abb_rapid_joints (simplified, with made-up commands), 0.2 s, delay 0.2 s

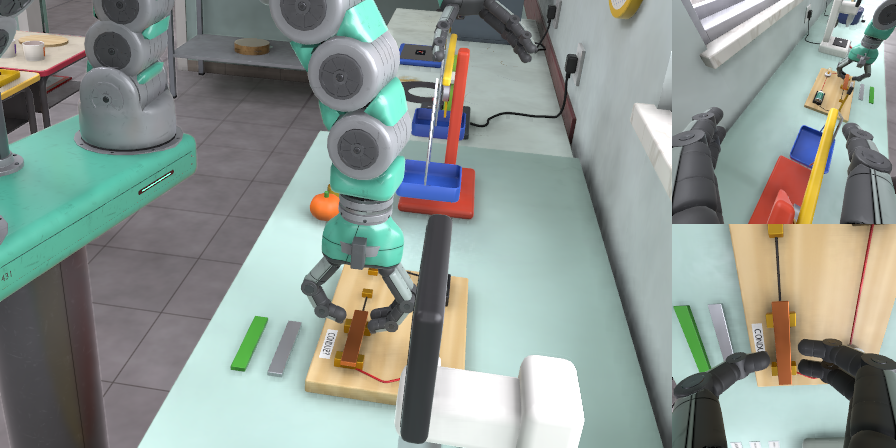R joints -4 12 -8 24 16 16 -10, 603 -108 52, 0 0 -100, 98 21 0, 27, tips 0 -23 130, 12 22 131, -12 22 131. L joints 13 7 27 20 7 23 -6, 623 356 283, 48 -65 -58, -82 -58 -2, 126, tips 0 75 145, 12 -74 147, -12 -74 147. Camera 843 -834 574, -32 83 -45, 93 38 5
T_ROB_R: MoveAbsJ [-4.3,12.0,-7.6,23.6,16.4,16.5,-9.6], v10, fine, tool0;
T_ROB_R: g_MoveTo 27.0;
T_ROB_R: Set_thumb [0.0,-22.5,129.7];
T_ROB_R: Set_index [11.5,21.5,131.1];
T_ROB_R: Set_middle [-11.5,21.6,131.2];
T_ROB_L: MoveAbsJ [13.0,7.2,26.5,20.3,6.7,22.6,-5.9], v10, fine, tool0;
T_ROB_L: g_MoveTo 126.1;
T_ROB_L: Set_thumb [0.0,75.1,145.4];
T_ROB_L: Set_index [11.5,-74.1,146.5];
T_ROB_L: Set_middle [-11.5,-74.1,146.5];

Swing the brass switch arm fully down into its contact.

T_ROB_R: MoveAbsJ [-4.8,12.1,-10.0,20.1,17.3,24.1,-3.3], v300, fine, tool0;
T_ROB_R: g_MoveTo 27.1;
T_ROB_R: Set_thumb [0.0,-22.7,129.6];
T_ROB_R: Set_index [11.5,21.6,131.1];
T_ROB_R: Set_middle [-11.5,21.7,131.2];
